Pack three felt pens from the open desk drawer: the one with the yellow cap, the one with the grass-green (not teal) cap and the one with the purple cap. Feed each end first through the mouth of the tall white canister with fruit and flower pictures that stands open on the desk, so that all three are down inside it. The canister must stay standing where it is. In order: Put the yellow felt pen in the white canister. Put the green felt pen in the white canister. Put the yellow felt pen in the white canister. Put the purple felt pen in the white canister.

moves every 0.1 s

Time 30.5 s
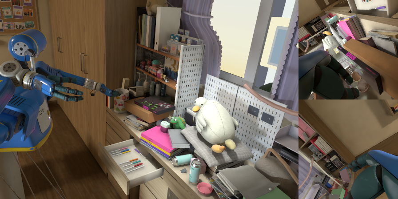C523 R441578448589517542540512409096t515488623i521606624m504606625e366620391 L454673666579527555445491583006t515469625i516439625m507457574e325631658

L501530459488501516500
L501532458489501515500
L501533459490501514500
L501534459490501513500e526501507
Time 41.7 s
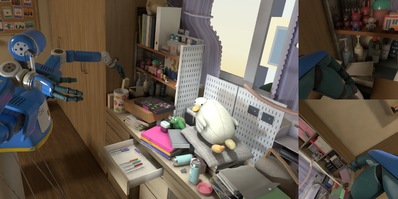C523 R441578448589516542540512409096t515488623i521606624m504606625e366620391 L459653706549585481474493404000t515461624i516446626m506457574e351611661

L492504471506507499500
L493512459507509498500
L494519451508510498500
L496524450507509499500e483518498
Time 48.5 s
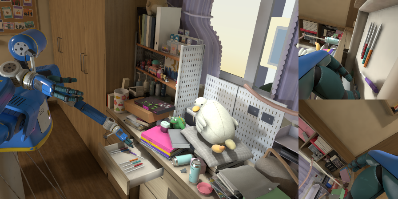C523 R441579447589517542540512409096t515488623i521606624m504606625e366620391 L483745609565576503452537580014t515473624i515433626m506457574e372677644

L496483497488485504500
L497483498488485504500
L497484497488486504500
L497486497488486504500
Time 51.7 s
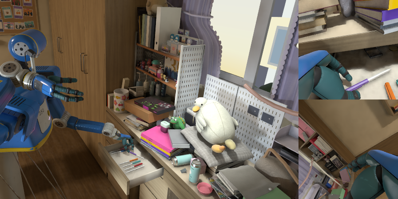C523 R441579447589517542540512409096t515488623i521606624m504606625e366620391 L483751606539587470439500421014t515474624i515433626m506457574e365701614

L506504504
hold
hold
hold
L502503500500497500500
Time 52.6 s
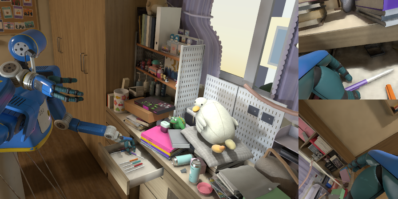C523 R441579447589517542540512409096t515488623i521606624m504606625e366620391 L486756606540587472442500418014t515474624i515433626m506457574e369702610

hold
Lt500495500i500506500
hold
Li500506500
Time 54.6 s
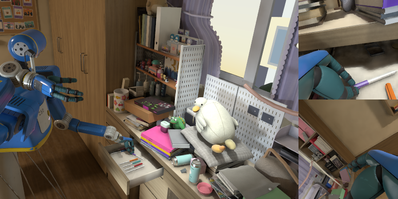C523 R441579447589516542540512409096t515488623i521606624m504606625e366620391 L486756606540587472442500418000t516465624i517447626m506456566e369702610

L494486498t500491498i501509497m500500497e493499505
L487479494t501494499i500506498m500499498e487500505
L480475492i500505498m500499499e480501504
L474469497i501506498m500500501e475499507
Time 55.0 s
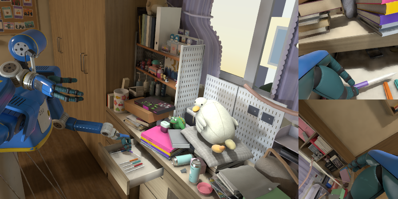C523 R441579447589516542540512409096t515488623i521606624m504606625e366620391 L479747604541587472442500418000t515466625i516446626m506456564e364702611

L471464505t501493498i501507498m500500501e473495514
L474462516501501503500t501492497i501509497e481490523
L477461525502502507500t502491497i502510497m500499499
L481461532503503509500t502490497i502511496m500499498
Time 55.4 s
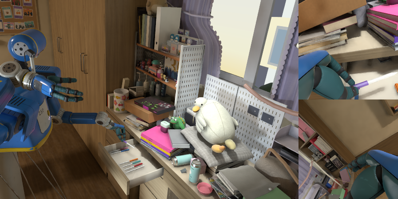C523 R441579447589516542540512409096t515488623i521606624m504606625e366620391 L468731612535590473441499419000t516465624i517446626m506455564e355699620

L482463535503504509500t502489497i502512496
L483462536503503508500
L482461537503503508500
L481461536503503508500t501490497i501510496e497474531
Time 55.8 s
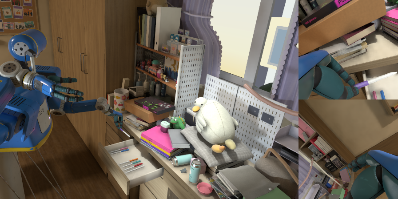C523 R441579447589516542540512409096t515488623i521606624m504606625e366620391 L461716627523595477438496422000t516465624i516446626m506455563e354690633

L481461535503503508500i502511496e497472530
L482461535503502507500t501493498i501507497e497472527
L482462536503502507500i501506498
L482462536503503508500t501495498i501505498m500501502
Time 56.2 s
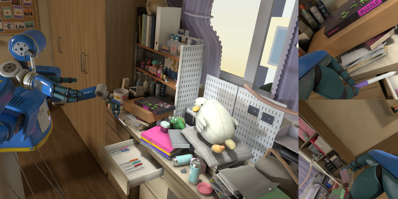C523 R441579447589516542540512409096t515488623i521606624m504606625e366620391 L453700643512597480435493424000t516465624i516446626m506455563e352678645

L483462536503504509500
L483461537504504510500m500501503
L484462537505504511500
L485464537505504512500t501494499i501506498
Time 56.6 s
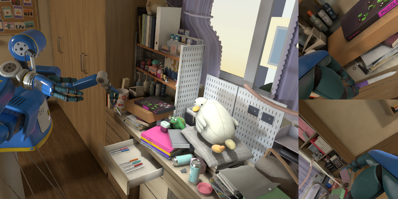C523 R441579448589516542540512409096t515488623i521606624m504606625e366620391 L446685659496599487432487427000t516466624i516446626m506456566e353665654

L486464538505504512500
L488465539505504512500
L490466541505504512500t501493498i501507498
L491467543504503509500t501492498i501508498m500500499
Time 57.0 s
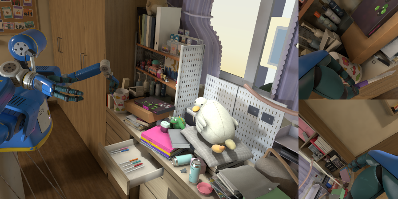C523 R441578448589516542540512409096t515488623i521606624m504606625e366620391 L441670676478597494431480430000t516465624i516446626m506456566e357651660

L492469545503502506500t501491497i501510497m500499498
L495471547502501505500t501490497i502511496
L498473548502501505500t501489497i502512496m500499498
L503479546503502504500m500500498
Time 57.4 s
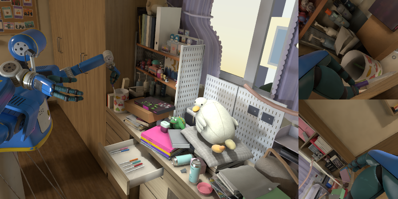C523 R441578448589516542540512409096t515488623i521606624m504606625e366620391 L440659697471596497431477431000t516465624i516446626m506455564e362639662

L507484545503502504500
L510488542503502504500
L512492537503502504500
L513497532503501504500
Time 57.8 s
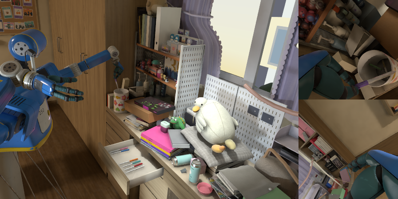C523 R441578448589517542540512409096t515488623i521606624m504606625e366620391 L444655714465594500431474433000t516465624i516446626m506455563e375631661

L514499527503501503500
L513500520503501503500
L510500515502502502500
L506500508502501501500
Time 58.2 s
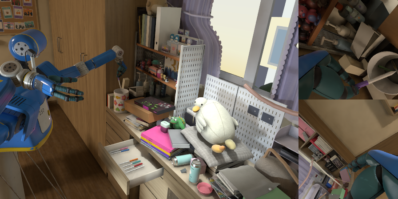C523 R441578448589517542540512409096t515488623i521606624m504606625e366620391 L449655723461592502431473433000t516465624i516446626m506455563e388627657

hold
Lt501490497i502510496
Lt501494498i501506498
Lt501495498i501505498m500500502
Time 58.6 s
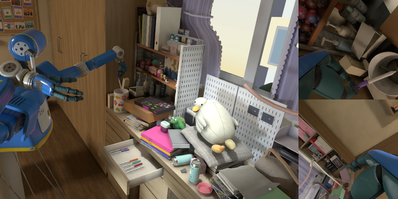C523 R441578448589517542540512409096t515488623i521606624m504606625e366620391 L450655723461592504431473433000t516465624i516446626m506455563e389627657

hold
Lm500501503
L499498498
hold
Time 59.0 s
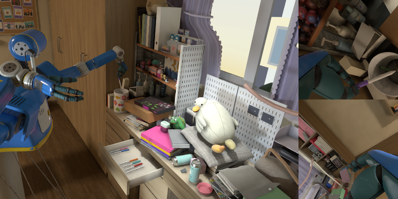C523 R441578448589517542540512409096t515488623i521606624m504606625e366620391 L450655723461592504431473433000t516465624i516446626m506456566e389627657

hold
hold
L500501498503501499500t500495499m500500501
L501504495507501497500
L502508492510501496500m500500502
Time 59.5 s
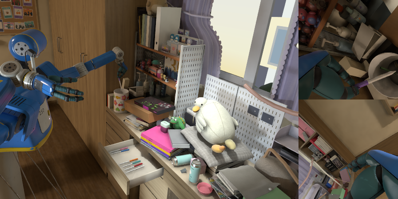C523 R441579448589517542540512409096t515488623i521606624m504606625e366620391 L450657722463592509430478432000t516466624i516446626m506456567e385630658

L502512490512502496500i500505499
L503516490514502495500
L503520489515502494500
L503526490513503494500
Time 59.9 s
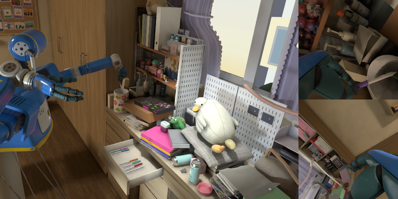C523 R441578448589517542540512409096t515488623i521606624m504606625e366620391 L452664719470591528427497432000t516465624i516445626m506456568e372636661

L501530492510502495500
L500535496506501497500
L500538498
L500536500
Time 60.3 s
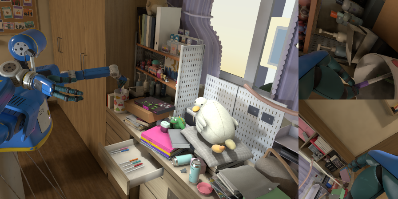C523 R441578448589517542540512409096t515488623i521606624m504606625e366620391 L453679717475589538426508433000t516465624i516445626m506456568e366644661

L499532500
L499528499
L498523499e501509498
L499517499e501505499
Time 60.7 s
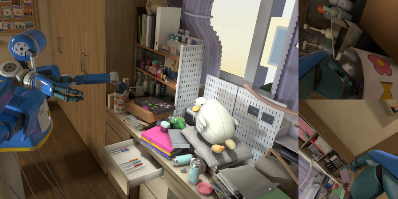C523 R441578448589517542540512409096t515488623i521606624m504606625e366620391 L453692718475589538426507433000t516465624i516445626m506456568e367649659

L499513499500500500500t501497499i501504498
L499506499t500499500i500501500
L499501499t500501500i500499500
Lt500503500i500497500
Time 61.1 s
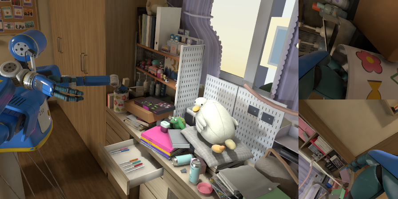C523 R441578448589517542540512409096t515488623i521606624m504606625e366620391 L453696718475589537426507433001t516466624i516444627m506456568e367650659

Lt500505500i500496500
Lt500507500i498484500m500500503
Lt499506500m500500504
Lt499501500i499492499m500500505
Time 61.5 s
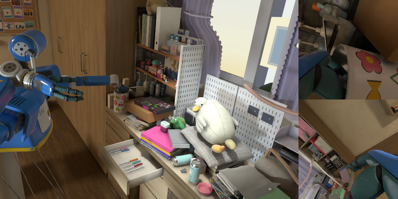C523 R441578448589517542540512409096t515488623i521606624m504606625e366620391 L453696718475589537426507433012t516473625i515435627m506456571e367650659

Lt499497500i500501499m500500502
Lt500496500m500500502
Lt500497500i500503499
hold
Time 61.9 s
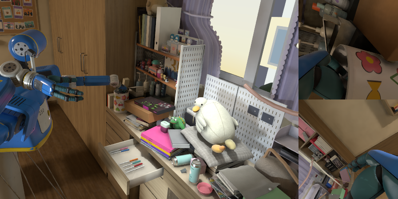C523 R441578448589517542540512409096t515488623i521606624m504606625e366620391 L453696717475589537426507433009t515470625i515436626m507456574e367650659

hold
L499487500
L499475500
L499463499
